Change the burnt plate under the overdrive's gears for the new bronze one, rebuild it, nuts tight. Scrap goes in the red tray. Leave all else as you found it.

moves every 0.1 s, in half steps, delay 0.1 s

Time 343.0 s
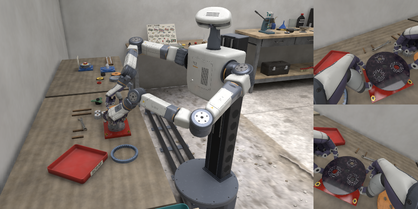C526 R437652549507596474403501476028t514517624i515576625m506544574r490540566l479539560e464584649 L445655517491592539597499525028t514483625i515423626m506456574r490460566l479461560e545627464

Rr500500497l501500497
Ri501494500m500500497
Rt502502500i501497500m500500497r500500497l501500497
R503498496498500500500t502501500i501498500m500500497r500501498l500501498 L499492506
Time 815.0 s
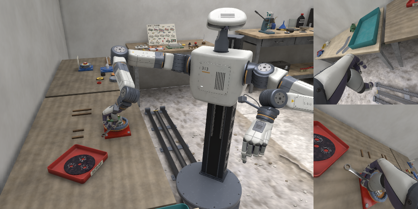C526 R442655503497600505405496529008t515536624i523559625m506559625r489543556l478542551e447582568 L582637422500600500565500576032t515486624i515421626m506457574r491460566l479461560e679606453

R551496497500438500500
R551498501500440500500
R549502500500442500500
R544506502500448500500
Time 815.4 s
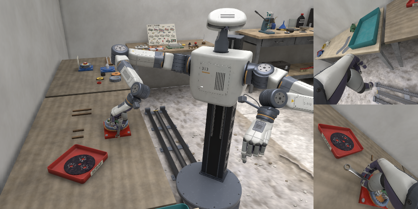C526 R452655502495600504401495488008t515536624i523559625m506559625r489543556l478542551e446582574 L582637422500600500565500576032t515486624i515421626m506457574r491460566l479461560e679607453

R528512501500466498500
R512516500
R502514498
hold
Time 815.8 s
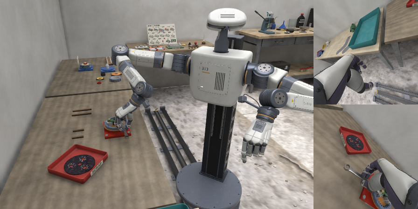C526 R457658502495600503405496468008t515536624i523559625m506559625r489543556l478542551e446584579 L582637422500600500565500576032t515486624i515421626m506457574r491460566l479461560e679607453

R498500500t500518493
hold
hold
hold
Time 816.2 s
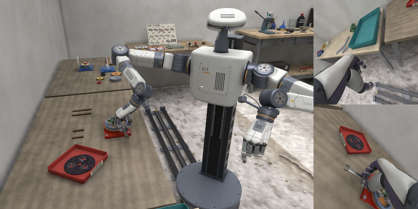C526 R457658502495600503405496468008t514536624i523559625m506559625r489543556l478542551e446584578 L582637422500600500565500576032t515486624i515421626m506457574r491460566l479461560e679607453

hold
R501500506498498500500
R500500512
R500502514
R498506510
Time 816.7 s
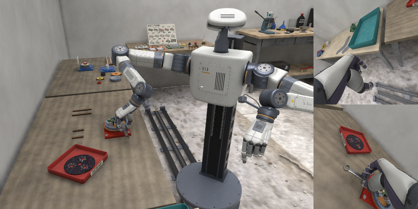C526 R457658503495600502405496468008t514536624i523559625m506559625r489543556l478542551e446584580 L582637422500600500565500576032t515486624i515421626m506457574r491460566l479461560e679607453

R499506506
R497504504
R494500501500504500500
R488500498500508500500
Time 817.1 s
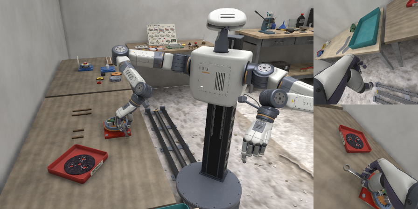C526 R457659504495600502405496468008t514536624i523559625m506559625r489543556l478542551e446585582 L582637422500600500565500576032t515486624i515421626m506457574r491460566l479461560e679607453

R481500495500518500500
R475500494500524500500
R475500494502528500500
R479498494500526502500
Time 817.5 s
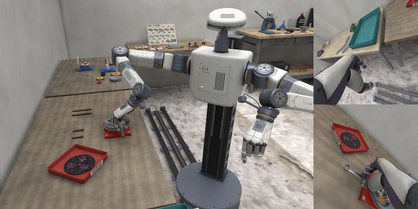C526 R453659504496600502403496478008t514536624i523559625m506559625r489543556l478542551e446585580 L582637422500600500565500576032t515486624i515421626m506457574r491460566l479461560e679607453

R480498497500524502500e502492476
R482500499500520500500
R484500499500518500500
R488500500500516500500
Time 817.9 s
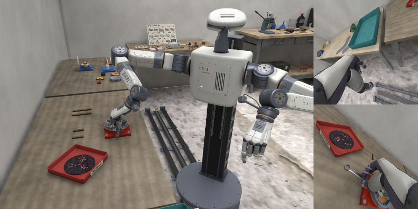C526 R449659503495600503400496494008t515535624i523559625m506558625r489543556l478542551e446584575 L582637422500600500565500576032t515486624i515421626m506457574r491460566l479461560e679607453

R492498501500512500500
R494498501500508500500
R497500504500506500500
hold
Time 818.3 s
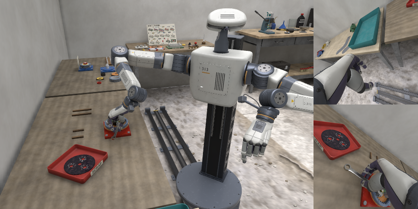C526 R447659503496600504400496503008t515535624i523559625m506559625r489543556l478542551e446584574 L582637422500600500565500576032t515486624i515421626m506457574r491460566l479461560e679607453

R499500504
R501500504
R501500504
hold
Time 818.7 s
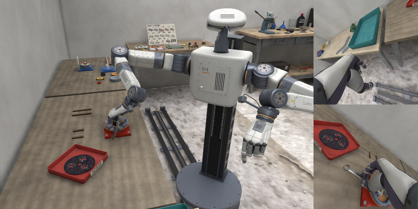C526 R447659504496600504400496505008t514536624i523559625m506559625r489543556l478542551e446584574 L582637422500600500565500576032t515486624i515421626m506457574r491460566l479461560e679607453

hold
hold
R500500502
R499498504498498500500
R499498506
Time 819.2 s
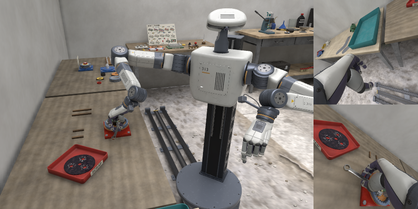C526 R447659504496600504400496505008t514535624i523559625m506559625r489543556l478542551e446584574 L582637422500600500565500576032t515486624i515421626m506457574r491460566l479461560e679607453

R499500506t502519493
R499500506
R497500504500502498500
R486500502499508492500
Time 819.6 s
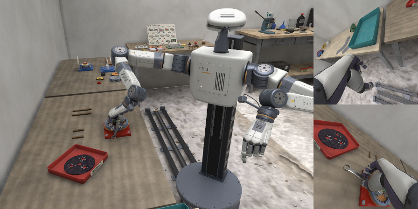C526 R447659506496600503400496504008t515536624i523559625m506559625r489543556l478542551e446584576 L582637422500600500565500576032t515486624i515421626m506457574r491460566l479461560e679607453

R471504503497518483500
R462504506497526483500
R460502507498530487500
R466502506499522494500i500497499m500496498
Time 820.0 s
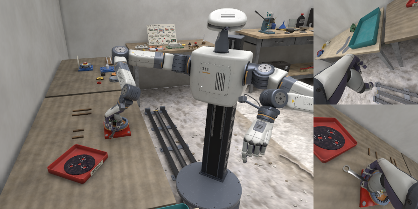C526 R443659506506600501402506516009t514531625i523555624m506555624r489543556l478542551e446585578 L582637422500600500565500576032t515486624i515421626m506457574r491460566l479461560e679607453

R479504505500512498500t502524492i500498499m500497499
hold
Rm500498499
hold
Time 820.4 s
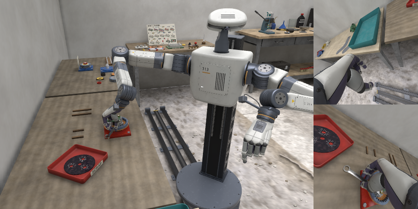C526 R441660506508600500403508524009t514531625i523555624m506555624r489543556l478542551e446585578 L582637422500600500565500576032t515486624i515421626m506457574r491460566l479461560e679607453

hold
R483502505500510502500
R478502508500518502500
R474502510502522502500
R476502510502520500500i500498500
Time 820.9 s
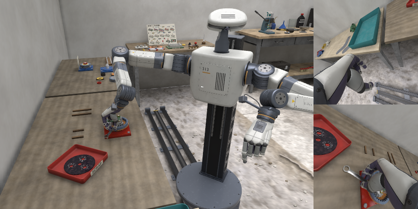C526 R440660507508600499405508530009t514531625i523555624m506555624r489543556l478542551e446586578 L582637422500600500565500576032t515486624i515421626m506457574r491460566l479461560e679607453

R480502509500514500500m500498500
hold
Rt503525491
Ri499499499
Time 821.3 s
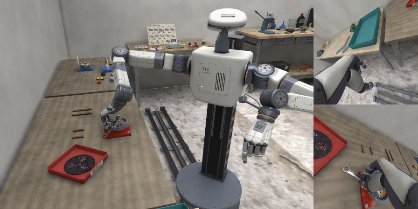C526 R439659507509600499408508537009t514530625i523555624m507554624r489543556l478542551e446586577 L582637422500600500565500576032t515486624i515421626m506457574r491460566l479461560e679607453

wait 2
R491502503503500507500
R498500500505498509500
R504500499506496513500
R509500497506496515500
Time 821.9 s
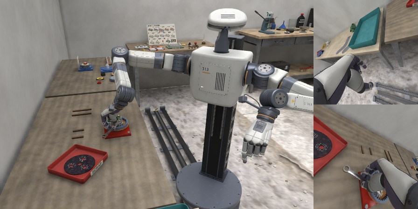C526 R439659507505600501407505536009t515532625i523556624m507556625r489543556l478542551e446586576 L582637422500600500565500576032t515486624i515421626m506457574r491460566l479461560e679607453

R511500496504494513500i500497499m499496498e502490478
R511502496503492509500t502523492i500495498
R506500499501492504500i499493498m499492496
Rt502520493
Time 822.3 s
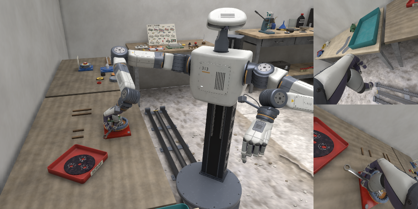C526 R441660507497600503405497532008t515536624i524559625m506559626r489543556l478542551e446584572 L582637422500600500565500576032t515486624i515421626m506457574r491460566l479461560e679606453

hold
hold
R502500498
R502500498500496500500
R504500499
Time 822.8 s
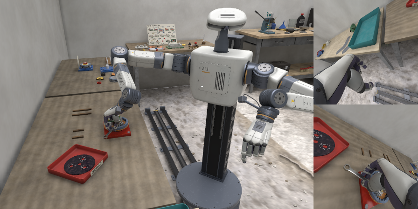C526 R441660506497600503405496531008t515536624i523559625m506559626r489543556l478542551e446584572 L582637422500600500565500576032t515486624i515421626m506457574r491460566l479461560e679606453

R504500499500496500500
hold
R500500500500498500500
hold
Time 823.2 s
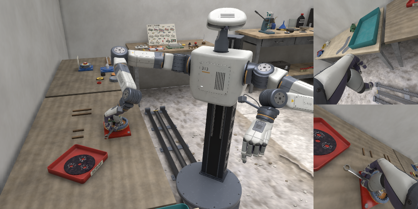C526 R442660506497600503404496529008t515536624i523559625m506559626r489543556l478542551e446584572 L582637422500600500565500576032t515486624i515421626m506457574r491460566l479461560e679606453

R500498500
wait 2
R500500500
R500500498
R499500494498500502500t502519493i499491497m500490496
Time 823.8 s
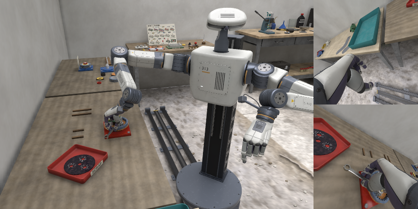C526 R442659506497600503404496528008t515536624i523560626m506559626r489543556l478542551e446584572 L582637422500600500565500576032t515486624i515421626m506457574r491460566l479461560e679606453

R500498490
R500496490498500502500
R500496490498500500500
R500498490496500499500
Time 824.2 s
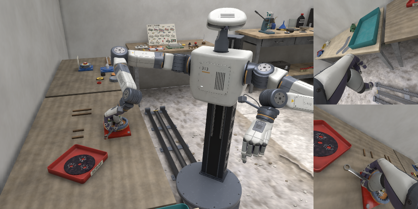C526 R442659504496600502404496528008t515536624i524559625m507559626r489543556l478542551e446584571 L582637422500600500565500576032t515486624i515421626m506457574r491460566l479461560e679606453

R499498492
hold
hold
hold
R501496494
